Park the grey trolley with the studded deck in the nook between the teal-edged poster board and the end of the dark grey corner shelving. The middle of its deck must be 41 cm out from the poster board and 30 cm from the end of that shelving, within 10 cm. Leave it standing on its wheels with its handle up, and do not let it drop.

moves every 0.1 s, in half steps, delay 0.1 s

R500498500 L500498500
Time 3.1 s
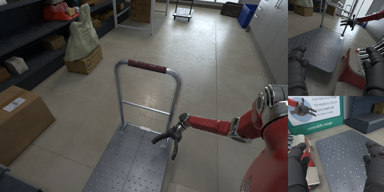C544 R533716355435528430429508569126t518426647i518574647m482574647r482426647e616651347 L492710219513521597595471493126t518574647i518426647m482426647r482574647e552652161

R500494494503502500500t500504500i500496500m500496500r500504500
R501488483507504502500t500507500i500493500m500493500r500507500
R496474466515504505500t500510500i500491500m500491500r500509500
R490458452524506505500t500510500i500490500m500490500r500510500
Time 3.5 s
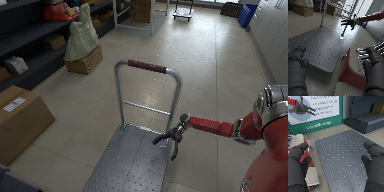C544 R533715353434530431429506571123t518430647i518569647m482569647r482431647e619651344 L492710219513521597595470493126t518574647i518426647m482426647r482574647e552652161

R484440444529506508500t500508500i500490500m500490500r500510500
R479428448534502510500t500506500i500496500m500496500r500504500
R475420455534496510500t500505500i500496500m500496500r500504500
R472416461532492508500t500498500i500496500m500496500r500504500
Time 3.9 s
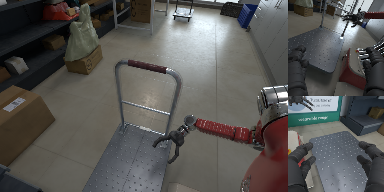C544 R529702341430541442432484571099t518443647i518558647m482558647r482442647e633648334 L492710219513521597595470493126t518574647i518426647m482426647r482574647e552652161

R470414471532490508500t500507501i500479500m500479500r500521500
R468412478531488507500t500499500i500499500m500499500r500501500
R469412485530484505500t500501499
R468410492530482505500e486494546
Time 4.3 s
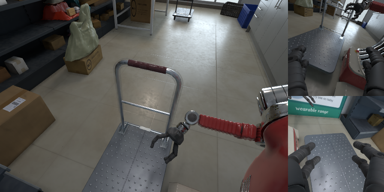C544 R522684335432551448427464559088t518445647i518549647m482549647r482451647e639644336 L492710219513521597595471493126t518574647i518426647m482426647r482574647e552652161

R472412499530482505500e477496552
R472408505528482504500e468494563
R473408509528480504500e456490573
R473410512528480504500e449486580
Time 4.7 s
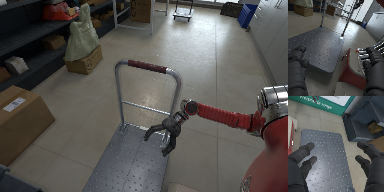C544 R516665336438561451422451539094t518445646i518555647m482555647r482445647e634642348 L492710219513521597595470493126t518574647i518426647m482426647r482574647e552652161

R474406516528478504500e440478586
R477404522527478502500e434470588
R479404525527478502500
R481406529527478502500
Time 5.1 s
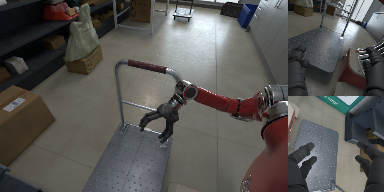C544 R511645340444570456419444514094t518445646i518555647m482555647r482445647e621638366 L492710219513521597595471493126t518574647i518426647m482426647r482574647e552652161

R483404535528478504500
R484404539525478504500
R487406542525478504500e444432563
R490406548525476504500e450428555
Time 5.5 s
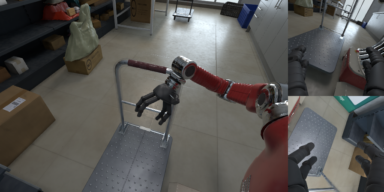C544 R507625348449577462420441489094t518445646i518555647m482555647r482445647e607624385 L492710219513521597595470493126t518574647i518426647m482426647r482574647e552652161

R494408552525476504500e459424549
R495408556527478505500e467424541
R498414559525480507500e475432532
R503414565525478507500e481434526
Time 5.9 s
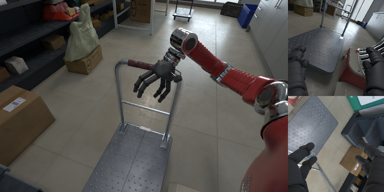C544 R506605360452582470426444464094t518445646i518555647m482555647r482445647e597608396 L492710219513521597595470493126t518574647i518426647m482426647r482574647e552652161

R506420568524478505500e494436522
R507426572522480506500e515424519
R513432578524480508500e528428515
R517440586522478509500e536434510
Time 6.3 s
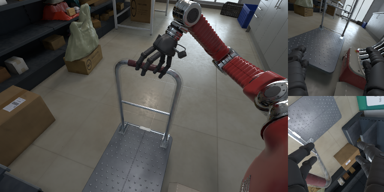C544 R507589376453585477436449443094t518445646i518555647m482555647r482445647e596592401 L492710219513521597595471493126t518574647i518426647m482426647r482574647e552652161

R519456588521478511500e538454503
R523468596522476512500e531478498
R523494593519476512500e517516495
R521522584517478512500
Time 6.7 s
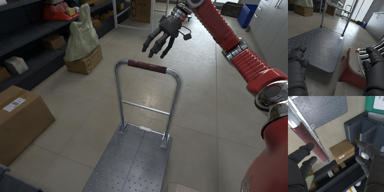C544 R512580396449584482452455425094t518445646i518555647m482555647r482445647e604582402 L492710219513521597595471493126t518574647i518426647m482426647r482574647e552652161

R519542573514480512500e503560489
R513556559510482510500e512554486
R507558540507486507500e512546486
R503542521505492506500
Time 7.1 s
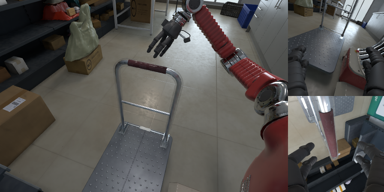C544 R515590411445581481468458415094t518445646i518555647m482555647r482445647e606593400 L492710219513521597595470493126t518574647i518426647m482426647r482574647e552652161

R501524510504496502500
hold
hold
R501496499500500500500
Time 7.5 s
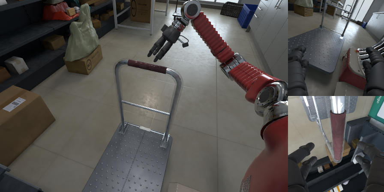C544 R515595413444581481471459413094t518445646i518555647m482555647r482445647e606598398 L492710219513521597595470493126t518574647i518426647m482426647r482574647e552652161

hold
R497502497t500505500i500498499m500498499r500502499
R486510494t500509500i500495499m500495499r500505499
R478524491t500511500i500492500m500492500r500508500
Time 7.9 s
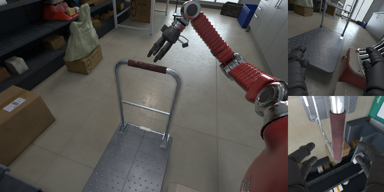C544 R514596413444581481471459413090t518448646i518554647m482554647r482446647e606598398 L492710219513521597595470493126t518574647i518426647m482426647r482574647e552652161

R469536488t500509500i500490500m500490500r500510500
R466544487i500489500m500489500r500511500
R468542489t500503500i500489500m500489500r500511500
R475532491t500504500i500489500m500489500r500511500
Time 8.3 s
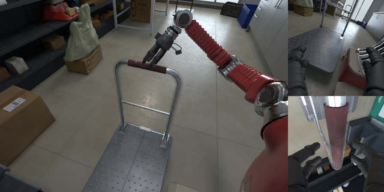C544 R507605410445581481471459413068t518458646i518542646m482542646r482458646e605601398 L492710219513521597595470493126t518574647i518426647m482426647r482574647e552652161

R485520492t500506500i500488500m500488500r500512500
R493510496t500508500i500488500m500488500r500512500
Rt500509500i500488500m500488500r500512500
R500498500t500510500i500488500m500488500r500512500
